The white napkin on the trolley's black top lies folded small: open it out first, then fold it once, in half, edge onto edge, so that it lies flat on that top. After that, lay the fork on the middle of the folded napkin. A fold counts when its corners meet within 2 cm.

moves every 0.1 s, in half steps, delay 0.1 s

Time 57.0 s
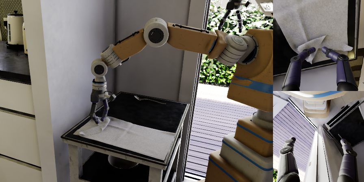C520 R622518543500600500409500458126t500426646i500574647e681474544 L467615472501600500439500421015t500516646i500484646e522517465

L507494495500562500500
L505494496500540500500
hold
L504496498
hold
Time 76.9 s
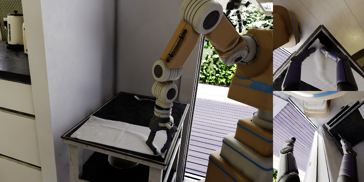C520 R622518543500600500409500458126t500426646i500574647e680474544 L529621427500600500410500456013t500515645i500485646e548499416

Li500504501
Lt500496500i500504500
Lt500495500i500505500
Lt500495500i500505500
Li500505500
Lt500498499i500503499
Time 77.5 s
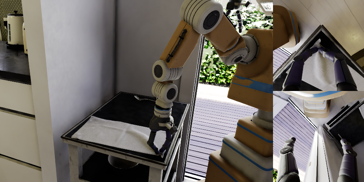C520 R622518543500600500409500458126t500426646i500574647e680474544 L529621427500600500410500456001t500508646i500491647e548499416

Lt500493497i500511496
Lt500489495i500516492
Lt500487494i500518491
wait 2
L503486503
L503474507
L503466507
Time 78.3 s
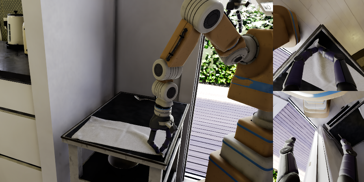C520 R622518543500600500409500458126t500426646i500574647e680474544 L529619427501600500410501456000t500508646i500492647e549498416

L503464507
L503464507
L504468505
L503478503
hold
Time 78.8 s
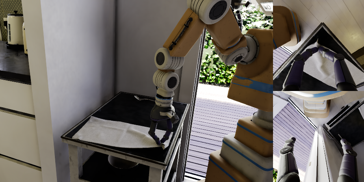C520 R622518543500600500409500458126t500426646i500574647e680474544 L529611429500600500410500456000t500508646i500492647e553492417

hold
hold
hold
L501512491
L499526481
L498528479e490530487
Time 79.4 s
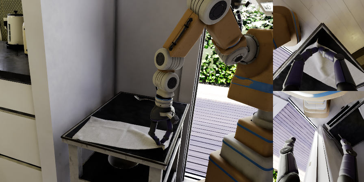C520 R622518543500600500409500458126t500426646i500574647e680474544 L529613428501600500410501456000t500508646i500492647e553492417

L499524481e491526489
L497522484
L498518486
L498510490
hold
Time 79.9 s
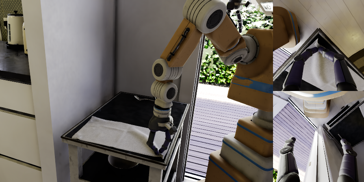C520 R622518543500600500409500458126t500426646i500574647e680474544 L528620424501600500410501456000t500508646i500492647e550498415

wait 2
Lt500490495i500516492
Lt500497497i500507496
Lt500506499i500496499
Lt500508500i500492500
Lt500509501i500490501
Lt500505501i500493501
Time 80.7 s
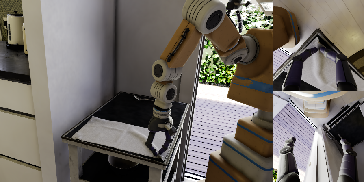C520 R622518543500600500409500458126t500426646i500574647e680474544 L528620424501600500410501456009t500514645i500488646e550498415

Li500497500
hold
hold
Lt500499500
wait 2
L502482504
L498470510
L492470523
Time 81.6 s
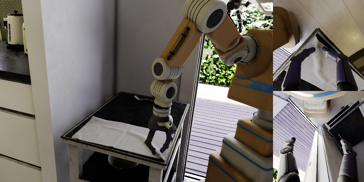C520 R622518543500600500409500458126t500426646i500574647e680474544 L528618424500600500410500456016t500516646i500484646e550498415

L482476536
L476482545
L475488549
L485492532
L498496510
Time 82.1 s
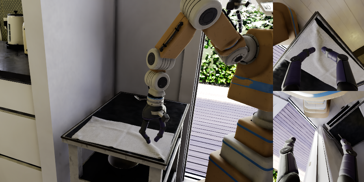C520 R622518543500600500409500458126t500426646i500574647e680474544 L522614435501600500410500456016t500516646i500484646e548496419

hold
hold
L503510497
L506522493
L506524493
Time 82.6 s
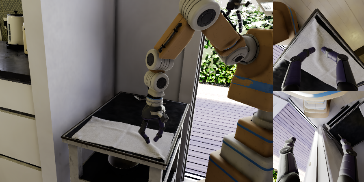C520 R622518543500600500409500458126t500426646i500574647e680474544 L522615435501600500410501456016t500516646i500484646e547496419

L502520495
L503516497
L504514498
L502508499
hold
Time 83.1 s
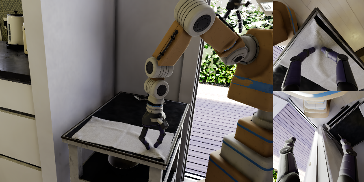C520 R622518543500600500409500458126t500426646i500574647e680474544 L523621434501600500410501456016t500516646i500484646e544501419

Lt500501500i500501500
hold
Lt500496500i500504500
Li500504500
Li500504500
Lt500496500i500505500
Lt500496500
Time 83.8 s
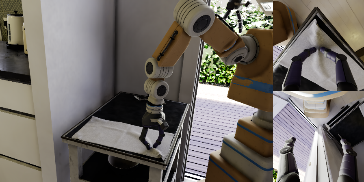C520 R622518543500600500409500458126t500426646i500574647e680474544 L522621434501600500410500456009t500512646i500487646e544501419

Lt500496500i500505500
Lt500496500i500505500
Lt500496500i500505500
Lt500496500i500505500
Lt500495500i500506500
Lt500497499i500504498
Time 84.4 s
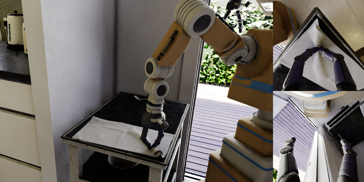C520 R622518543500600500409500458126t500426646i500574647e680474544 L522621434501600500410500456000t500508647i500492647e544501419

Lt500492496i500512495
Lt500487494i500518491
Lt500486493i500521490
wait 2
L500486504
L498472510
L497464512
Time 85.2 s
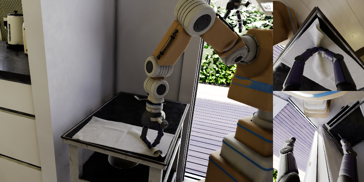C520 R622518543500600500409500458126t500426646i500574647e680474544 L522619435501600500410501456000t500507647i500492648e544500419

L498466512
L499478507
hold
hold
hold
hold
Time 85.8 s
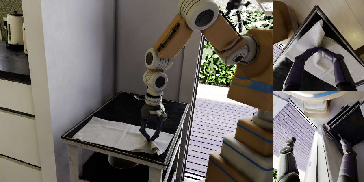C520 R622518543500600500409500458126t500426646i500574647e680474544 L521614436501600500410500456000t500507647i500492648e546497420

hold
L503482507
L504466514
L505460517
L504464516
L504478509
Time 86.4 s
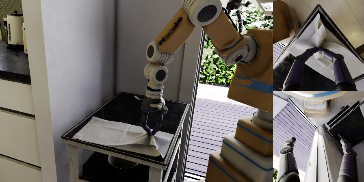C520 R622518543500600500409500458126t500426646i500574647e680474544 L522608439500600500410500456000t500507647i500492648e549493420

hold
hold
hold
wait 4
L505474511501496497500
L508450525500492496500
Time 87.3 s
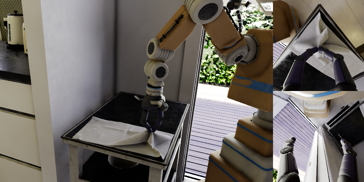C520 R622518543500600500409500458126t500426646i500574647e680474544 L522606440501600500411501455000t500507647i500492648e549492420

L511434532500488494500
L511432537499486492500
L515432546500486489500
L519438555500486489500e503490512
L523450564499478492500e491510499
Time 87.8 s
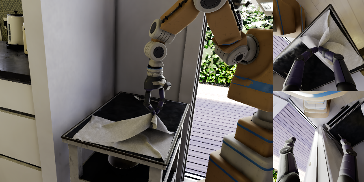C520 R622518543500600500409500458126t500426646i500574647e680474544 L525590451508600500416506445000t500507647i500492648e554484424

L524464568496472495500e475524497
L527476569495468498500e468520511
L527486569495466498500
L528496571495464498500
L528504571493464499500
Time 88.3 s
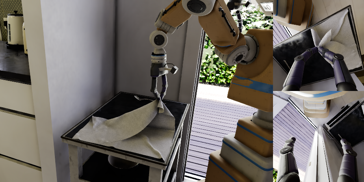C520 R622518543500600500409500458126t500426646i500574647e680474544 L531583469511599498434505425000t500507647i500492648e549486427

L529514568494466500500
L530522566496466502500
L530532566497466503500
L531544563498468505500
L530556555500470506500
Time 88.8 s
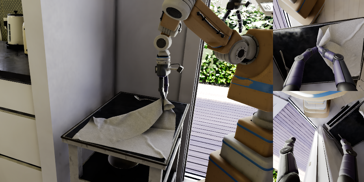C520 R622518543500600500409500458126t500426646i500574647e680474544 L538590487510599495460500408000t500507647i500493648e537491441

L529562548501470508500
L529562542501472508500
L524556537500474506500
L520550533500476506500
L518542527500482506500
